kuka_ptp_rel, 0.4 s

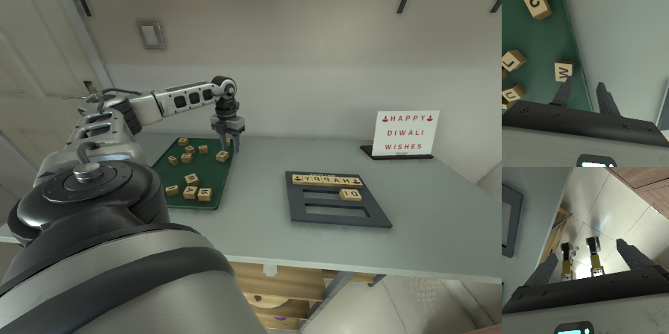R joints 104 36 -80 108 -74 103 -105, 386 -116 184, 0 0 -100, 0 -100 0, 110. L joints 82 89 -78 88 -89 93 20, 367 542 67, 2 -2 -100, 37 -93 2, 44. Torso joints 344. Base. Head 52 37. Camera 93 68 390, 49 63 -61, 79 -62 0

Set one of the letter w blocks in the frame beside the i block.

L: PTP_REL {A1 -1.70, A2 1.14, A3 -0.40, A4 -5.24, A5 -0.87, A6 -1.20, A7 -0.39}
